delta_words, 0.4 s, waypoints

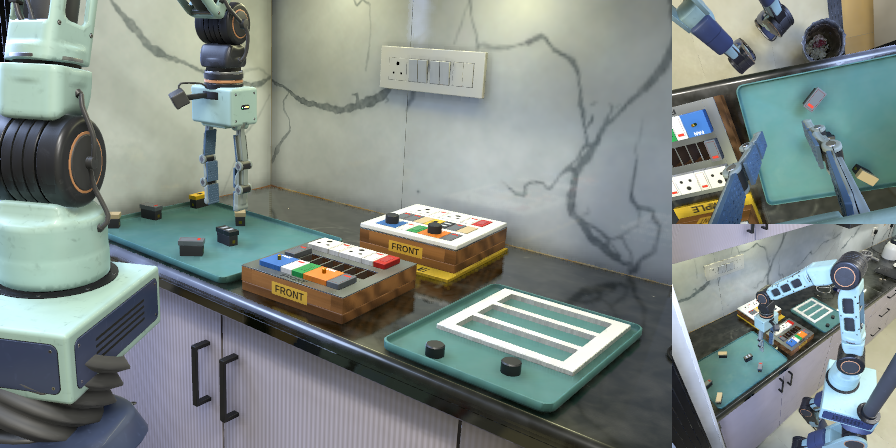R -178 300 1186, 0 100 0, -80 0 60, 56. Base. Camera 421, 1 28 96, 100 -3 0

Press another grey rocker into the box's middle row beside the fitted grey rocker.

R left 60 down 1 away 34 ccw 35
